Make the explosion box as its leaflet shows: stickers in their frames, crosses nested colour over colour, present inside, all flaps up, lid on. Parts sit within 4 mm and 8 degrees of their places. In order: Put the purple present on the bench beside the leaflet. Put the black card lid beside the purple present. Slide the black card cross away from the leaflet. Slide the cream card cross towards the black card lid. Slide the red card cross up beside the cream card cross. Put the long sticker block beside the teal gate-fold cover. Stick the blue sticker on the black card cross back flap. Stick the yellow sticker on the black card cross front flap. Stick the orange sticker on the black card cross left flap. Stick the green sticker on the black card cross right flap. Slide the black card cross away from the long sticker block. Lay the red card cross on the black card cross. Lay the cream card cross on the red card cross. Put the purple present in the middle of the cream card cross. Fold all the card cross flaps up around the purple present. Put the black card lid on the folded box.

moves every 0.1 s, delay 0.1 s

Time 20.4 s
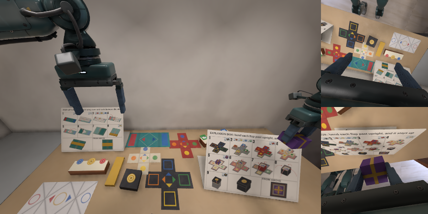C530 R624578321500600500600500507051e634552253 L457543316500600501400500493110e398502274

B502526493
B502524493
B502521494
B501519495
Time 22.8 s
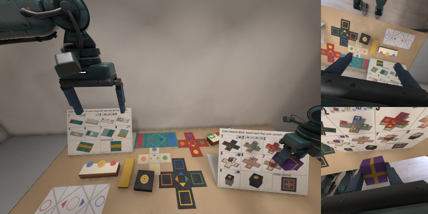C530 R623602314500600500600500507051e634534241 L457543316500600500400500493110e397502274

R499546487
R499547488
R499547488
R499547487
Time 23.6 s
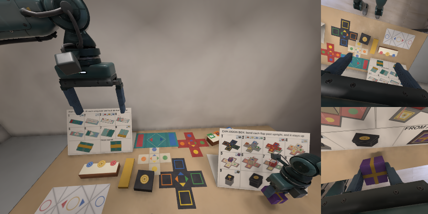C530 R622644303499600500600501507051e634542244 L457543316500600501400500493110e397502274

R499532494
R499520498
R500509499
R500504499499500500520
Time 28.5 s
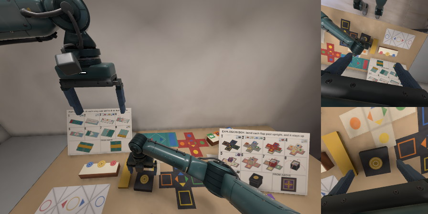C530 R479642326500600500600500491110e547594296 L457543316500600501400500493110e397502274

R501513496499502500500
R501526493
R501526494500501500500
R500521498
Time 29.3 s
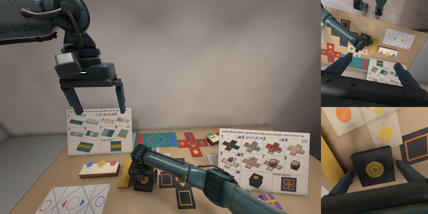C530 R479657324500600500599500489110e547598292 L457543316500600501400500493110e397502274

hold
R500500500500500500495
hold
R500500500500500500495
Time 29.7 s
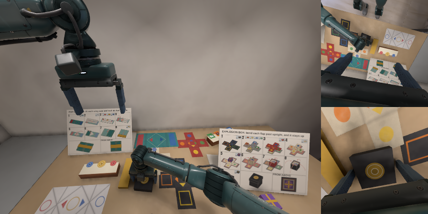C530 R479657324500600500599500489105e547598292 L457543316500600501400500493110e397502274

R500500500500500500495
R500500500500500500495
R500500500500500500495
R500500500500500500495
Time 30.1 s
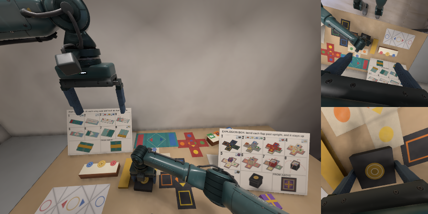C530 R479657324500600500599500489095e547598292 L457543316500600501400500493110e397502274

R500500500500500500495
R500500500500500500495
hold
hold
R500500500500500500495
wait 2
R503489499
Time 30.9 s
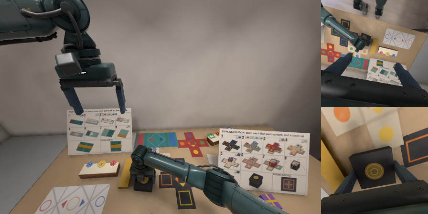C530 R479657324500600500599500489090e547598292 L457543316500600501400500493110e397502274

R508477498
R520471495
R532471492499499500500
R541479491499498500500
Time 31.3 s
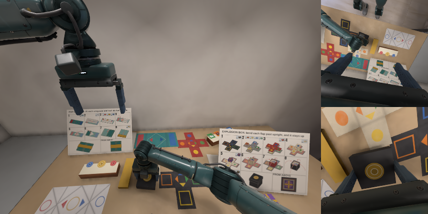C530 R486647322500600500599500490090e552598294 L457543316500600501400500493110e397502274

R546488490499498500500
R549495488499498500500e548500492
R550499488499498499500
R550501489499498499500
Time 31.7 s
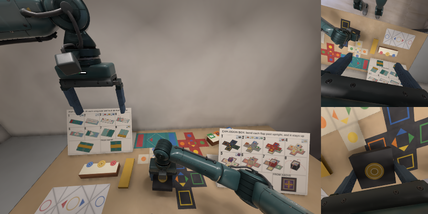C530 R506642318499600500600501493090e572598291 L457543316500600500400500493110e397502274

R549502489499498500500
R549502488499498500500
R549501488500498500500
R549501489500498500500
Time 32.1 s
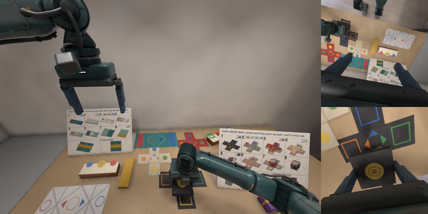C530 R528642313500600500600500496090e593596283 L457543316500600501400500493110e397502274

R549500489499498499500
R549500489499498499500
R549501489500498500500
R549501489500498500500
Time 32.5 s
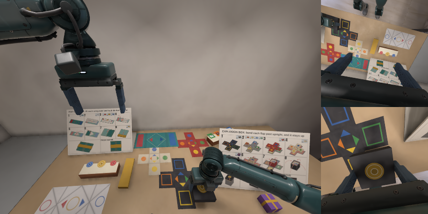C530 R550642308500600500600500499090e612588272 L457543316500600500400500493110e397502274

R549501489499498500500
R549501489499498500500
R549502489
R548507489500499500500
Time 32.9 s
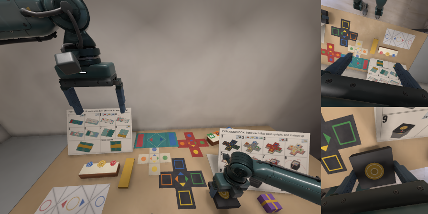C530 R571642303500600499600500503090e626573258 L457543316500600500400500493110e397502274

R546515490500498500500
R540524491500498500500
R532531492
R519528496
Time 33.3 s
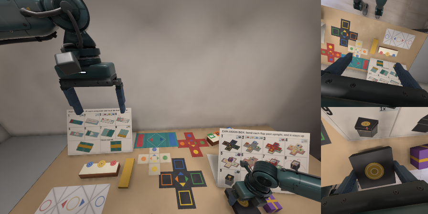C530 R590651299500600499600500505090e632560249 L457543316500600501400500493110e397502274

R507519498
R501509500
R500504500500499500520
hold
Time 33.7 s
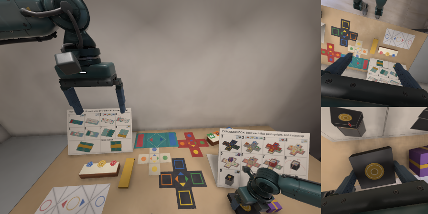C530 R593657298500600500600500505090e632562249 L457543316500600501400500493110e397502274

hold
hold
hold
hold
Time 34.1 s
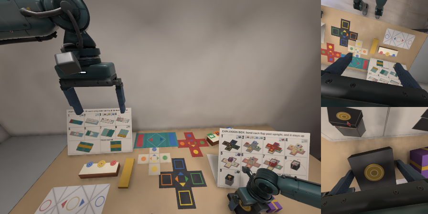C530 R593658298500600500600500506110e632562249 L457543316500600500400500493110e397502274

R500497500
R500486500
R500474500
R500469500
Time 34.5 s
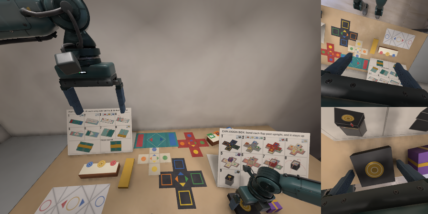C530 R593654298500600500600500506110e632560248 L457543316500600500400500493110e397502274

R500470500
R501482501
R501495500
R500500500
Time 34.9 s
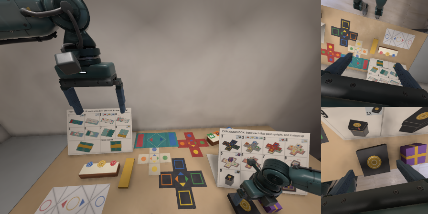C530 R593644298500600500600500506110e634552247 L457543316500600501400500493110e397502274

hold
R497500501500500500495
R482498509
R465495517500500500495
R458495520500500500495e488538523
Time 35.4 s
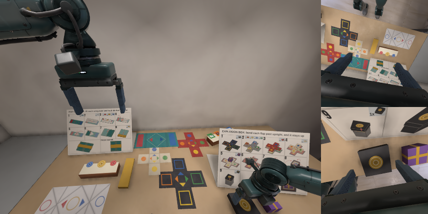C530 R590643300500600500600500506105e633556248 L457543316500600501400500493110e397502274

R458497520e483537528
R458499520500500499495
R458500520
R458500521501500500495
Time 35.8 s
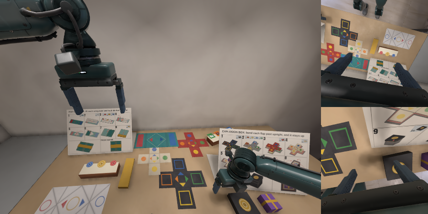C530 R571642308500600499600500506095e626573260 L457543316500600501400500493110e397502274

R458500520
R458500519500500500495
R458500520
R458502520501500500495
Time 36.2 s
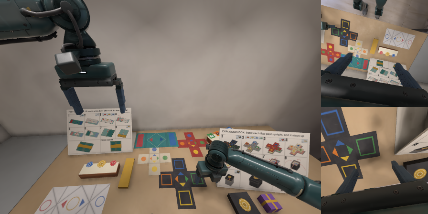C530 R553642317500600500600500506085e612585273 L457543316500600501400500493110e397502274

R458505520
R459509519501500500495
R463512517e466508520
R478509511500500500495
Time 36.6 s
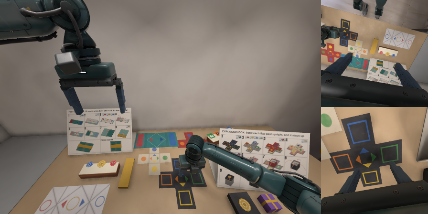C530 R534644326500600500600500506075e596593284 L457543316500600501400500493110e397502274

hold
R500500500500500501495
hold
R500500500501500500495
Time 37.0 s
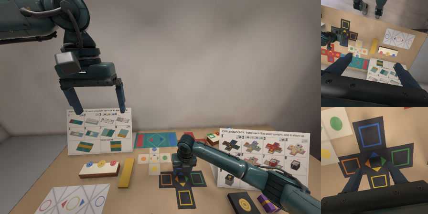C530 R529647329500600500600500505065e590593288 L457543316500600501400500493110e397502274

hold
R501501499500500500495
hold
R500500500500500500495
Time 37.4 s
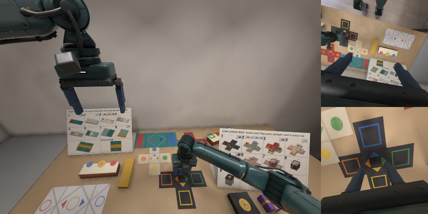C530 R529647329500600500600500506055e591593287 L457543316500600501400500493110e397502274

hold
R500500500500500500495
R500500500
R500500500500500500495
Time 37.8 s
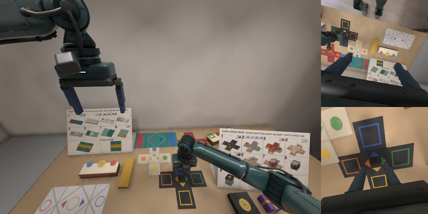C530 R529647329500600500600500506045e591593287 L457543316500600501400500493110e397502274

R501502500
R506515501500499500495
R512527501
R511527500500500500495
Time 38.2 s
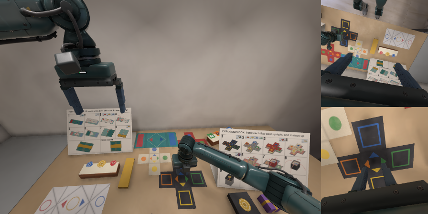C530 R530649329500600500600500506035e591594286 L457543316500600501400500493110e397502274

R507521500
R503515500501500501495
R501509499
R501505490500499500495
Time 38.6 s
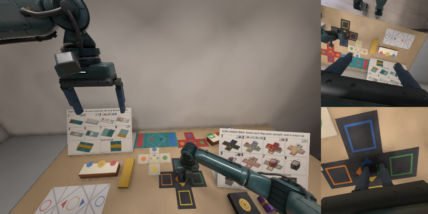C530 R533659329500600501600500506024e592596283 L457543316500600501400500493110e397502274

R502505480
R503506473499499499495
R502506472
R498506473499499500495
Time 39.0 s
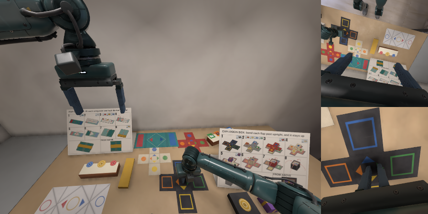C530 R534659323499600502600500507014e595597280 L457543316500600501400500493110e397502274

R494506474
R489506475498499499497
R486506476
R484506477499499500497
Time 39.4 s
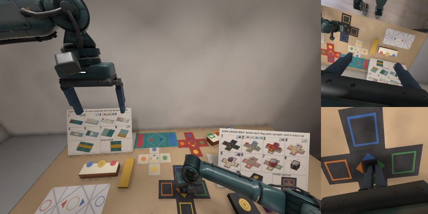C530 R531659313500600502600500508001e597598277 L457543316500600501400500493110e397502274

R483506478
R483506478499499500500e491506499
R483506478
R481506480498499500500
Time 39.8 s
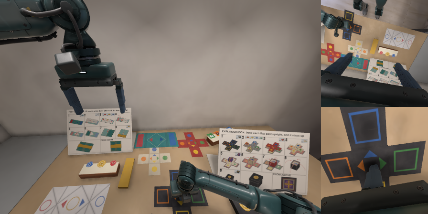C530 R524659305500600502600500509000e594601276 L457543316500600501400500493110e397502274

R479506483499498500500
R477506487
R475506492
R474506495499499501500
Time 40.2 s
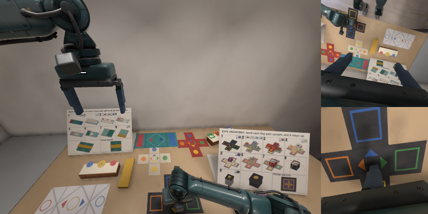C530 R516659299500600501599499511000e587604277 L457543316500600501400500493110e397502274

R474506497
R475506498
R474506497500499500500
R474506497
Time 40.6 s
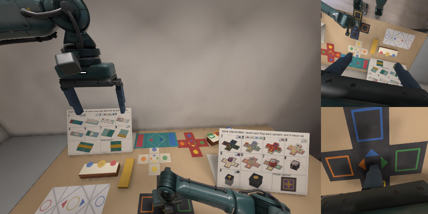C530 R506659298500600501599500512000e577607279 L457543316500600501400500493110e396502274

R474506497
R474506497500499501500
R474505497
R474506497e477501504
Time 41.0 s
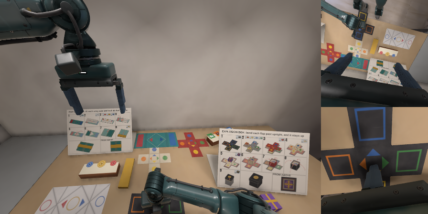C530 R495659297500600500599500514000e567609280 L457543316500600501400500493110e396502274

R474505499501500500500
R475505498501499500500
R475505498
R475505498
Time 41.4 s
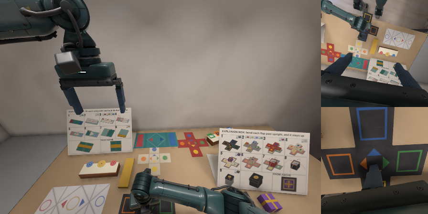C530 R484659296501600501599499515000e557608282 L457542316500600501400500493110e397502274

R477505498500499501500
R485505499
hold
hold
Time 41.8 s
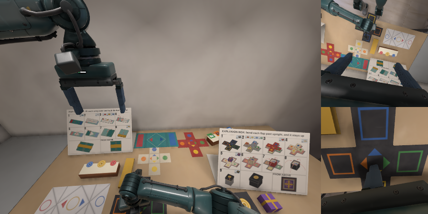C530 R475659296500600500599500517000e549608282 L457542316500600501400500493110e397502274

hold
R495505501500497500500
R492505504500493500500
R492505512500492500500
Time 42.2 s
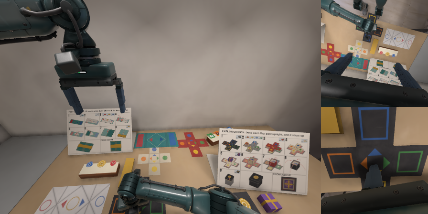C530 R474659296500600500598500520000e548607282 L457542316500600501400500493110e396502274

R495505519501494500500
R498505516501497500500
hold
R502505504501500500500
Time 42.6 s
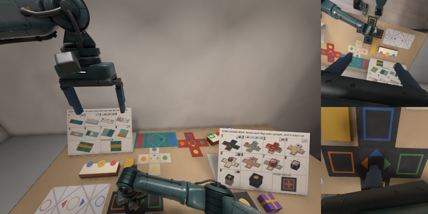C530 R472659301500600500596500528000e545605285 L457542316500600501400500493110e397502274

hold
R502504502
R501501501
R501495500
R503477505501500500500
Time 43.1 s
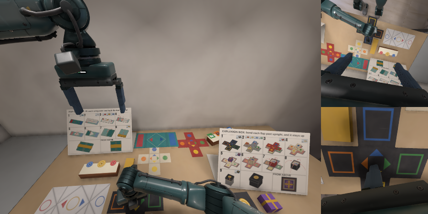C530 R472659301500600500596500528000e545605285 L457543316500600501400500493110e397502274

R505461514502501501500
R509462527504503501500e507484518
R512472538506505500500
R515484546507505500500
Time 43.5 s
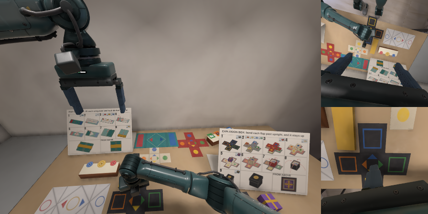C530 R475645309499600505597500525000e547601289 L457543316500600501400500493110e397502274

R516493550508505501500
R516497551508506501500
R517499551508506501500
R516500551509505502500
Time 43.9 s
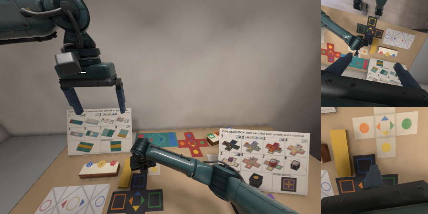C530 R482642331499599516599499516000e551596295 L457543316500600501400500493110e397502274

R516503551509505502500
R516508551508505502500e504491508
R514512545507505502500e501492506
R509508527505503501500
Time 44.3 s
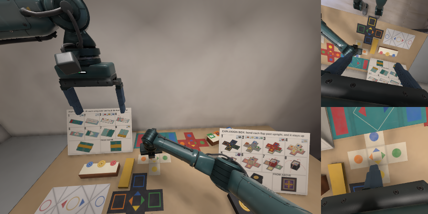C530 R489644353498596528600500508000e554592298 L457543316500600501400500493110e397502274

R502503509
hold
R499500499
R499503500
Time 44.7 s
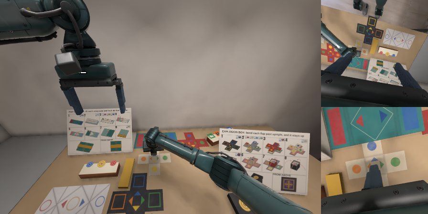C530 R491646358498595531600500506000e554591299 L457543316500600501400500493110e397502274

R495516504
R489528507
R489529507
R492524506
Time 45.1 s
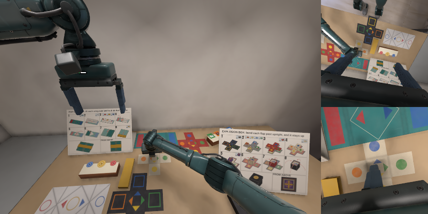C530 R488654360498595531600500506000e549591298 L457543316500600501400500493110e397502274

R496517504
R500510500
R508506493
R516505486498500500500
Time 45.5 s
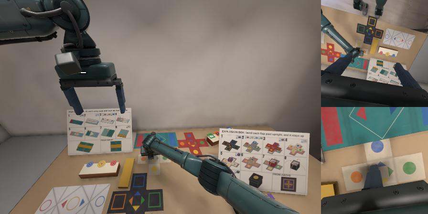C530 R486659361498595532600500507000e543592297 L457543316500600501400500493110e397502274

R522506483
R524505485498500500500
R526506488497500499500
R526506490
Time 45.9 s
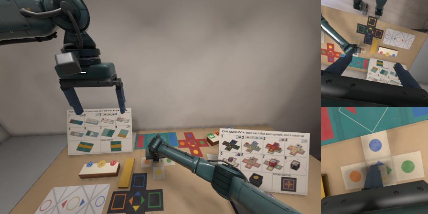C530 R495659355497595530600501507000e554596295 L457543316500600501400500493110e397502274

R527506492497500499500e524502497
R528506493497500499500e524501497
R528506494497500498500e523501496
R528506493
